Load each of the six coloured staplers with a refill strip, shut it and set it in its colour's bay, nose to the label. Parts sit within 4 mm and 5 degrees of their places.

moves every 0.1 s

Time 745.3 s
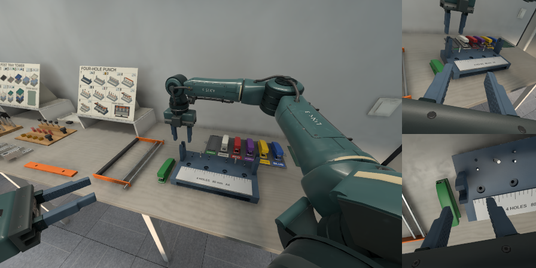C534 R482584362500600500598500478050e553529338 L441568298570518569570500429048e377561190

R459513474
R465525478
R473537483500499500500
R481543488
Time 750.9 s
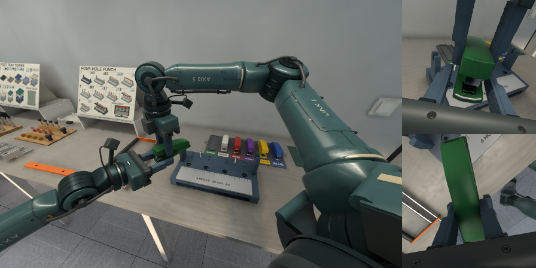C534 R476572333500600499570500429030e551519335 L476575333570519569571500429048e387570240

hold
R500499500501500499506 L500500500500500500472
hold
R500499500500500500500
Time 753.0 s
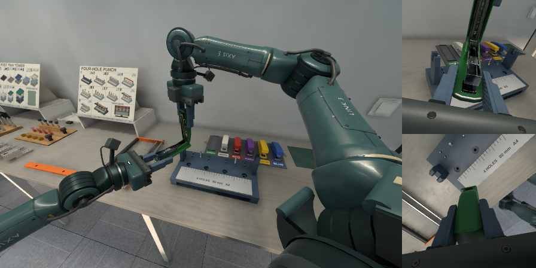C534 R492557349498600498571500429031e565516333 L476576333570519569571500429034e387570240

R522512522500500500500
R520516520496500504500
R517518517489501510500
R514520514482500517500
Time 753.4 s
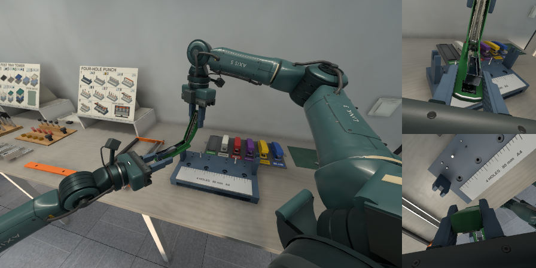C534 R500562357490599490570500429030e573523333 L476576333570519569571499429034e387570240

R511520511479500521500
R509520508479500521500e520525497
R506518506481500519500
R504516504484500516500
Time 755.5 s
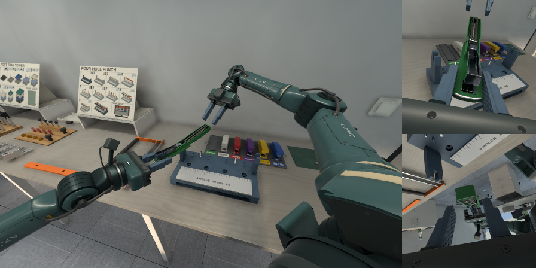C534 R512563367448568448569498428040e582537333 L476575333570519569571500429034e387570240

R548503499497512486500
R551515498497513485500e531498483
R550520498497514484500
R549522498498514485500
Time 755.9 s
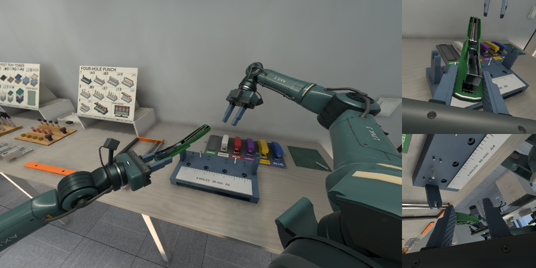C534 R533567366454576454552482417040e594536326 L476575333570519569571500429034e387570240

R550523498498515485500
R550522498498515486500
R550522498499515486500
R550522498499516486500
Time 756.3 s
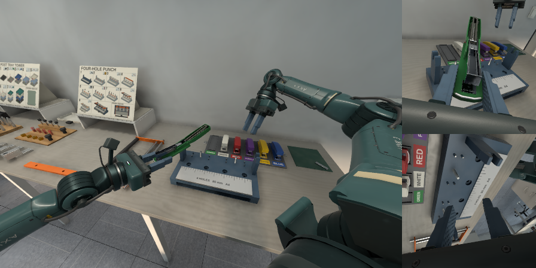C534 R554576366461584462527471408040e605539317 L476575333570519569571500429034e387570240

R549522498499516486500
R549521499500516487500
R549521499500517487500
R550521498501517488500
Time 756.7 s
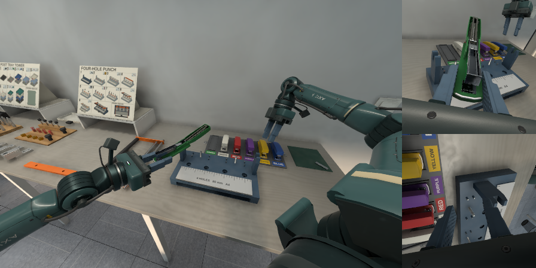C534 R576586365470590470498468405040e612542309 L476575333570519569571500429034e387570240

R550522498501518488500
R550521499502518489500
R550521499502518489500
R550521499502518489500
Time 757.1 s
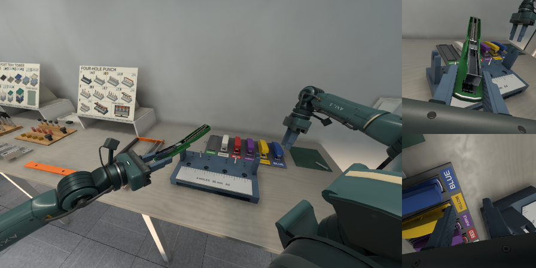C534 R597595364478595479469473409040e618544301 L476575333570519569571500429034e387570240

R549521498502518490500
R549521499503518491500
R550521499504518491500e506505487 Le500499500
R550521499505519491500
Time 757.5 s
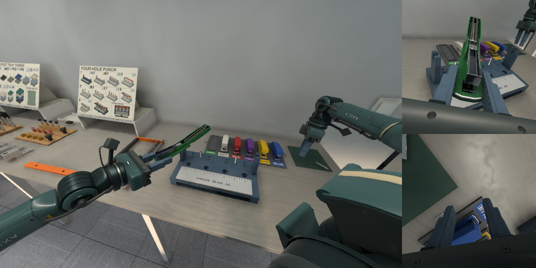C534 R618604363487598487442482420040e621546295 L476575333570519569571500429034e387570240

R549521499505519492500
R550522498505519492500
R547520499505518493500
R543518499505516494500
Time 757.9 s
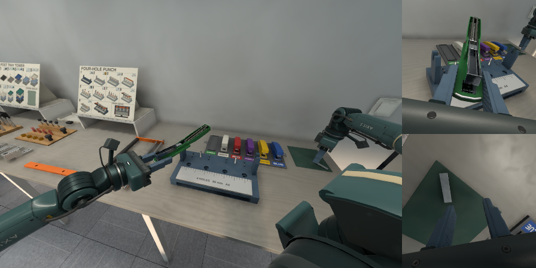C534 R639613363496600497421495438040e622546292 L476575333570519569571500429034e387569240

R530512499504511495500
R514505500502506497500
R503501500
hold
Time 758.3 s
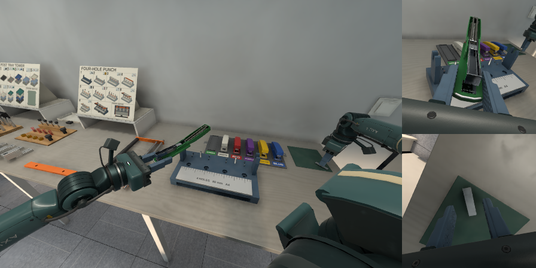C534 R648616362501600501415501447040e622546293 L476575333570519569571500429034e387569240

hold
hold
R500499500500500500483
hold
R500500500
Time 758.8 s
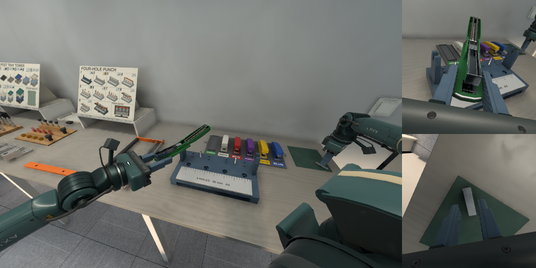C534 R647616362501600501415501447023e622546293 L476575333570519569571500429034e387569240

hold
R500503498
R501508495499501499500
R502512495499502499500
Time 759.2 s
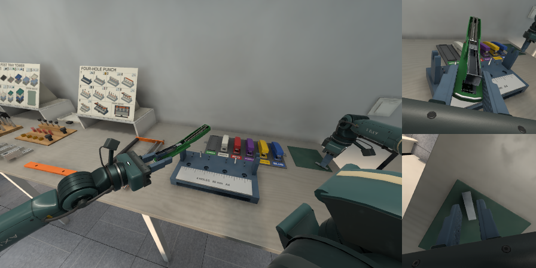C534 R648618361501600500415501448023e622546292 L476575333570519569571500429034e387569240

R502511497499502500500
R501508498
hold
hold
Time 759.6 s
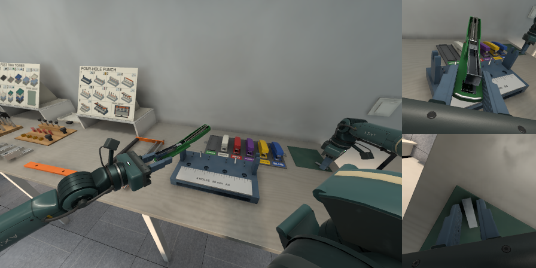C534 R648621360501600499414500449023e622546293 L476575333570519569571500429034e387570240

hold
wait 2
R500500500500500499484
hold
R500500500500500500500
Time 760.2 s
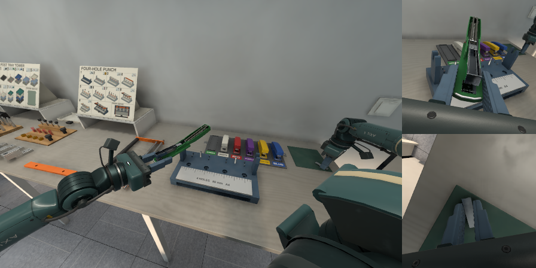C534 R648621360502600499414501449012e622546293 L476575333570519569571500429034e387569240

hold
hold
hold
R495494499500498500495
R486483498499495500500e504503489
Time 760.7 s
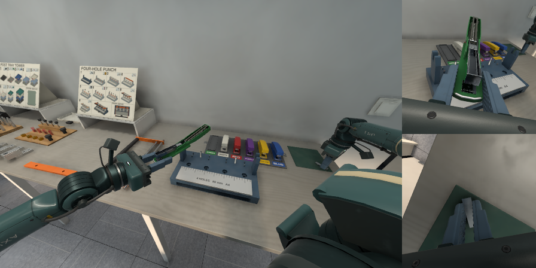C534 R647620360502600499415501448012e622546292 L476575333570519569571500429034e387569240

R474475495499492499500
R462475494498488499500
R455477492497485499500
R451478492497484500500
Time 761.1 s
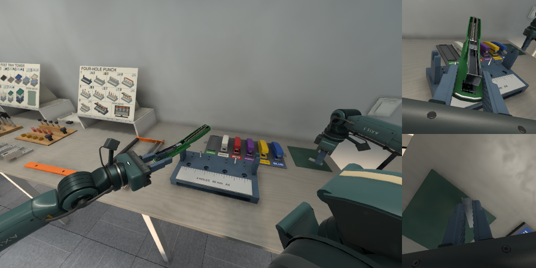C534 R633610358503600497424501435012e625547285 L476575333570519569571500429034e387569240

R451478492497485500500e501503495
R451478492497485500500
R451479492497484500500
R451479492497484500500
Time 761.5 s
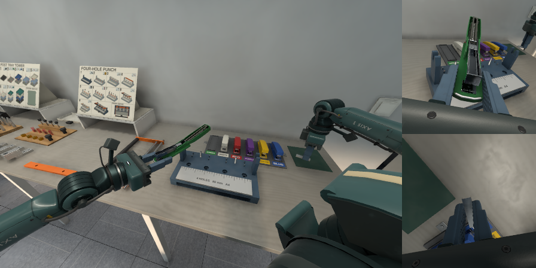C534 R612601355505600495441499419012e625547284 L476575333570519569571500429034e387569240

R451479492497485500500
R451479492497485501500
R451479492496484501500
R451479493496484501500
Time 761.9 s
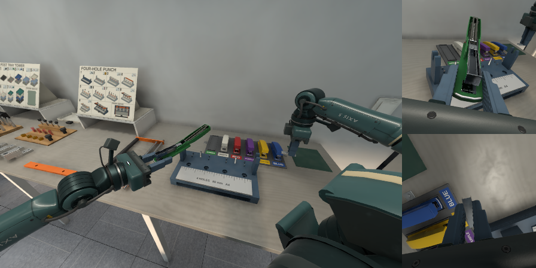C534 R591591352506599492461495408012e623545290 L476575333570519569571500429034e387570240

R451480493497484500500
R451480492497485501500
R451481492497485501500
R450482493496485501500
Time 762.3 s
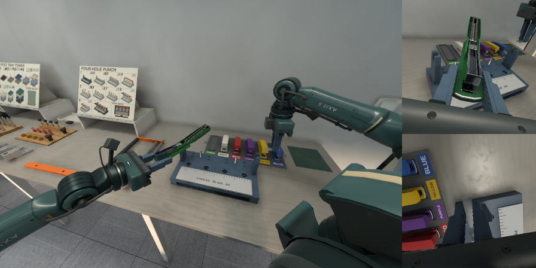C534 R570583349508599489482491402012e617543302 L476575333570519569571500429034e387570240

R450482493496485501500
R450483492497485501500e474489531
R450483492497485501500
R449483492497484502500
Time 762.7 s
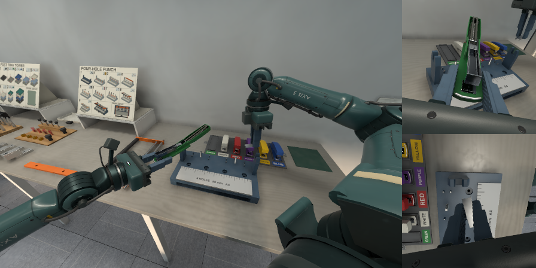C534 R549575345510599486505486401012e606539316 L476575333570519569571500429034e387570240

R450483492496484502500
R450483492496485502500e462484527
R450483492496485502500e460477523
R450483492497485502500e459471518
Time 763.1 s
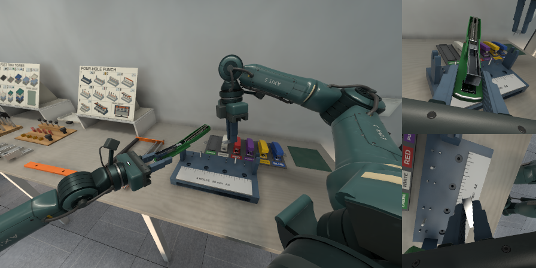C534 R527568342511598483527481406012e590531328 L476575333570519569571500429034e387570240

R450484492497485502500e457468514
R449485492496485502500e455468510
R449489492496485502500e453474508
R448495492496485502500e451485508
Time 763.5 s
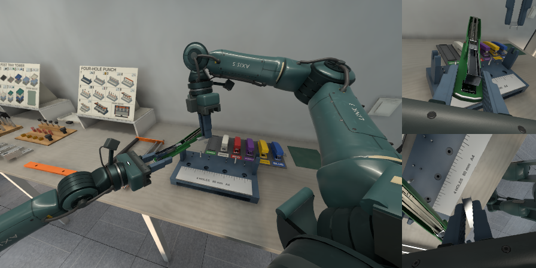C534 R505562339513597480548477415012e571519333 L476575333570519569571500429034e387570240

R447501492496485503500e449495508
R447505492496485503500e449500506
R454511493497487503500
R466518495498491502500
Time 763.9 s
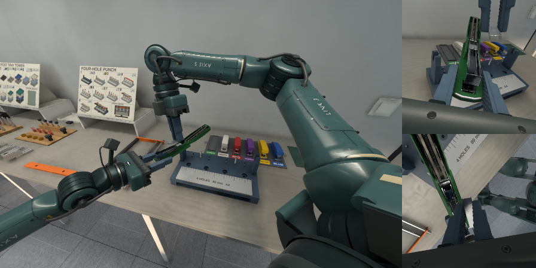C534 R484564336515596478565474429012e550518335 L476576333570519569571500429034e387570240

R481518497499495501500
R493510499499498501500
hold
R500500500
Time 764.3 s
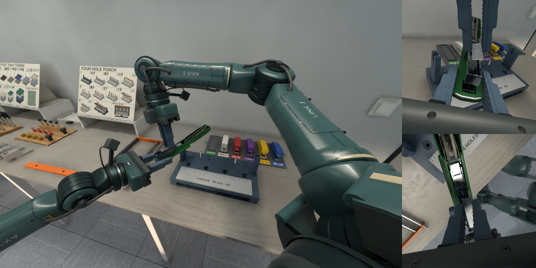C534 R479569335514596477569474433012e545521336 L476576333570519569571500429034e387570240

hold
hold
hold
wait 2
R502500502
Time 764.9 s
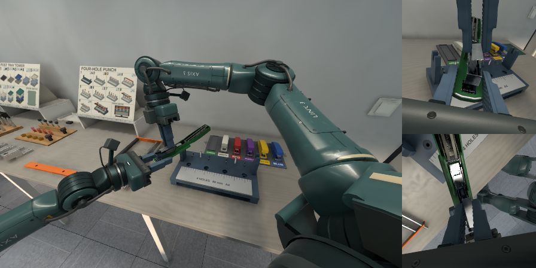C534 R479569335514596477569474432012e545521336 L476576333570519569571500429034e387570240

R502500503
R502502502
R501504501
R500504500
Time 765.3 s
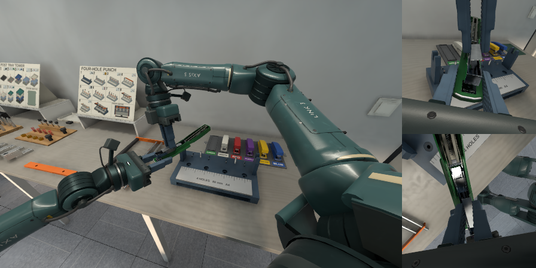C534 R479570336514596477569474432012e546521336 L476576333570519569571500429034e387570240

R499502500
R498501501
R497500502501500501500
R498500502505501505500
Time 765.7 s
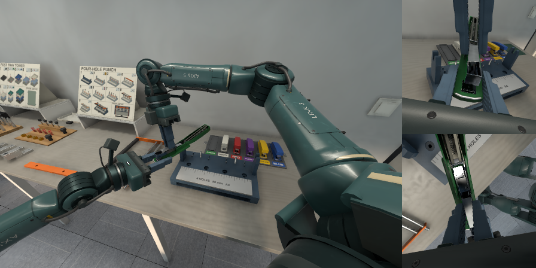C534 R479570336513597478569475432012e545522336 L476576333569519569571500429034e387570240

R499500501510501510500
R500501501513501513500
R500501500512502512500
R500501500508501508500
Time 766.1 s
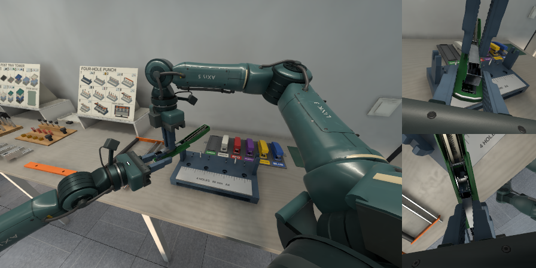C534 R479571336497600495570498429012e554521336 L476576333569519569571500429034e387570240

R501500499
hold
hold
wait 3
R499500500500500500534
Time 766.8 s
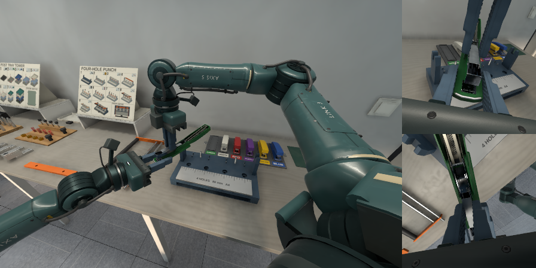C534 R479571336496600496571500429012e556521336 L476576333570519569571500429034e387570240

hold
R500500500
hold
hold
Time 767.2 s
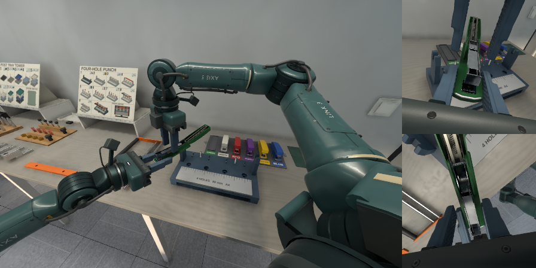C534 R479571336496600496571500429043e556521336 L476576333570519569571500429034e387570240

hold
hold
hold
R506499505
R515496515501500499500e512497498
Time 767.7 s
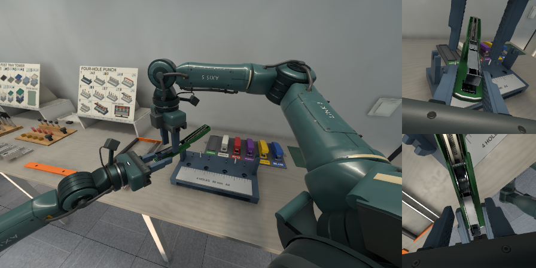C534 R480571337496600496571500429046e557521336 L476576333570519569571500429034e387570240

R526497526502500498500e519498497
R534501533503500497500
R537506536503500497500
R537508536503500497500
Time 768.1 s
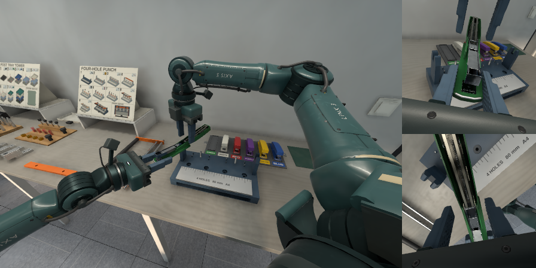C534 R493571349499600499571500429046e567522335 L476575333570519569571500429034e387570240

R532509532
R526509526
R518507518
R509503508
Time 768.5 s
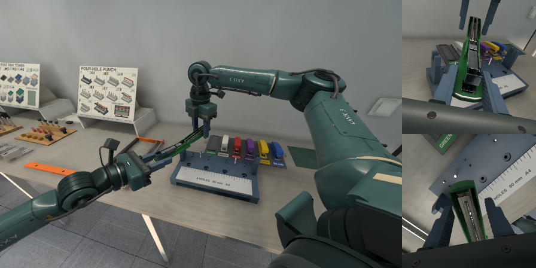C534 R504574361501600501571500429046e574525334 L476575333570519569571500429034e387569240

hold
hold
hold
hold
R499500500500500500481
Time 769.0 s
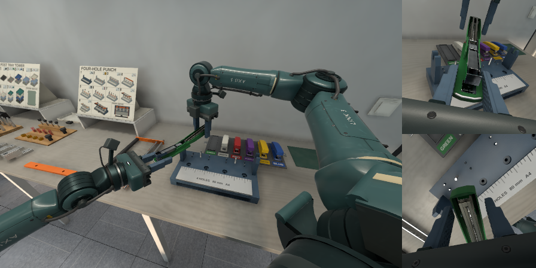C534 R505574361501600501571500429046e574526334 L476575333570519569571500429034e387569240

hold
hold
hold
R500496500500501499500
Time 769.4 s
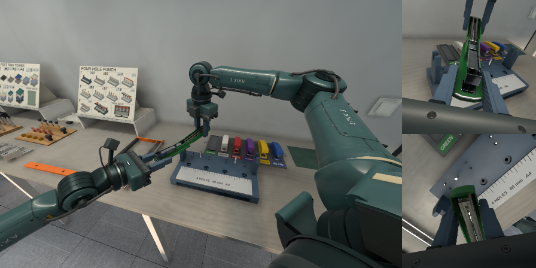C534 R504575361501600501571500429030e574526334 L476575333569519569571500429034e387570240

R499492499
R497486498500501500496
R496481496
R494478494e494487498
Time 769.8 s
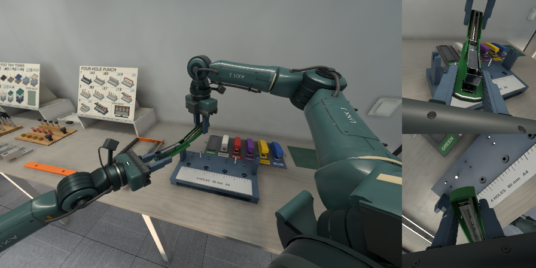C534 R504569360502600502570500429031e573524333 L476575333570518570571499429034e387570240

R491478491
R488478488
R486480486
R484483485
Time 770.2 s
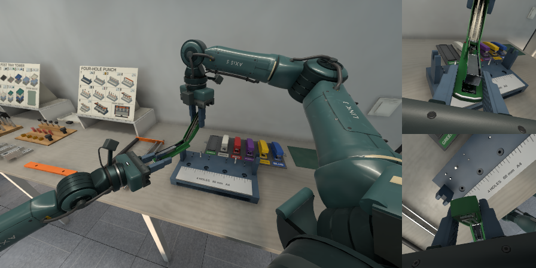C534 R500561357502600502570500429031e569518333 L476576333570519569571500429034e386569240

R483486484
R482490482
R481493481
R480497481
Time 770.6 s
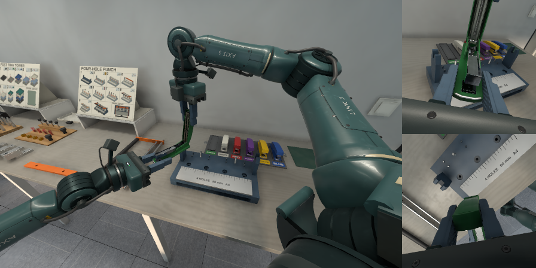C534 R493556350502600502570500429031e564515333 L476576333570520569571499429034e386569240

R480500481
R481504481
R481507481
R482511482499500501500
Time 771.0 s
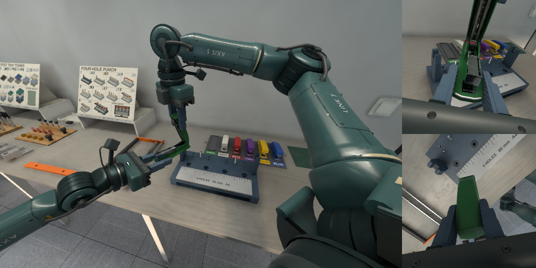C534 R485556342502600502570500429031e558514333 L476576333569520569571499429034e387569240

R483515483e488500501
R485518485
R486520487
R489522489
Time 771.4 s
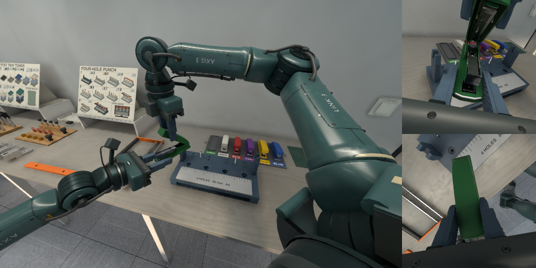C534 R479562336502600502570500429031e552514334 L476576333569521569571500429034e387569240

R491521491
R495518495
R496515497
R498514499
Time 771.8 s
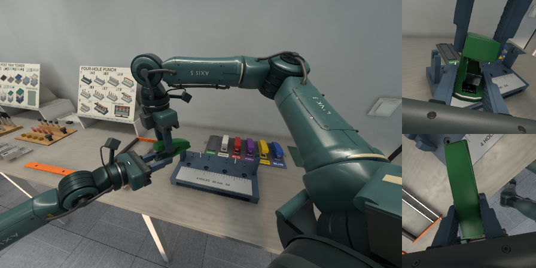C534 R476569333502600501570500429031e550517335 L476576333570520569571500429034e387569240

R498513499
R500508500
hold
hold
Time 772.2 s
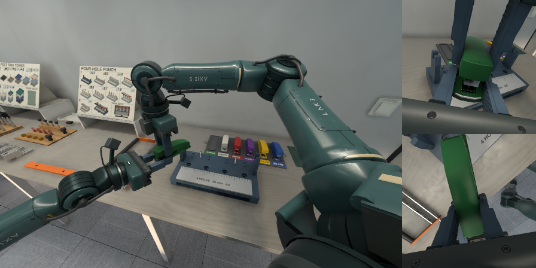C534 R475572332502600501570500429030e550518335 L476576333570520569571500429034e387569240

hold
R500502502500500500490 L500498499501500499514
hold
hold
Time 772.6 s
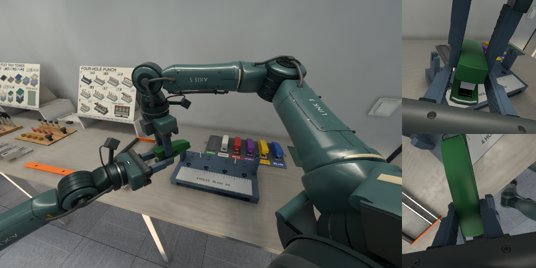C534 R475572333501600501570500429030e550518335 L476575333570519569570500429048e387569240

L499502500
R505498505 L493500494
R514497514 L482497484
R522497524501498500500 L473494474499500501500
